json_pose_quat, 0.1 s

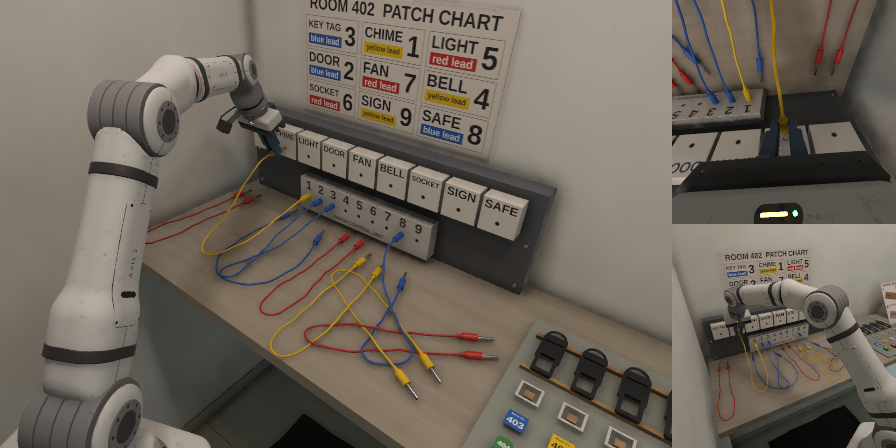R 761 35 174, 40 -15 -90, 37 93 0, 13. Camera -184 -403 608, 81 23 -53, 29 -96 2
{"arm": {"position": [0.761, 0.035, 0.174], "rotation": [0.215, 0.182, 0.959, -0.039], "gripper": 0.013}}

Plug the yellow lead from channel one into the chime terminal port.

{"arm": {"position": [0.765, 0.033, 0.174], "gripper": 0.000}}
